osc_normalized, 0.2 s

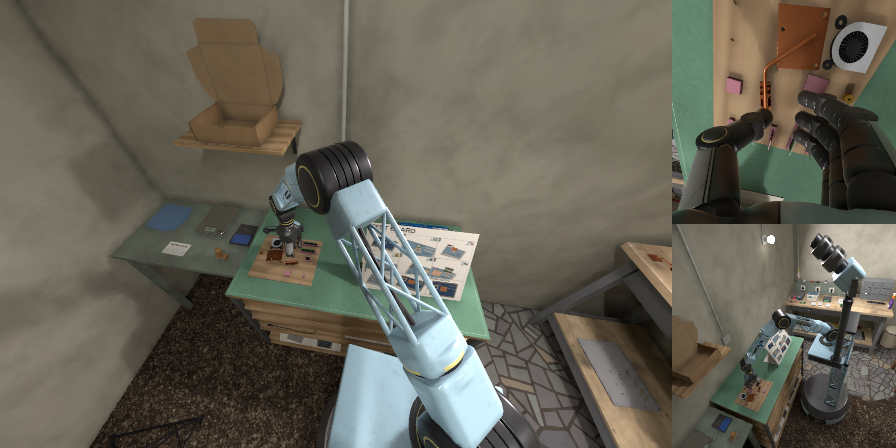R 552 575 892, -5 -1 -100, 95 32 -6, 29, tips 0 -27 176, 30 26 178, 0 25 178, -30 25 178. Base. Head 15 48. Camera 16 225 1741, 65 17 -74, 26 -97 0

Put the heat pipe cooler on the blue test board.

[-0.122, 0.021, -0.029, 0.000, 0.000, 0.000, 0.60, 0.000, 0.000, 0.000, 0.000, 0.000, 0.000, 0.000, 0.000, 0.000, 0.000, 0.000, 0.000, 0.000, 0.000, 0.000, 0.000, 0.000]
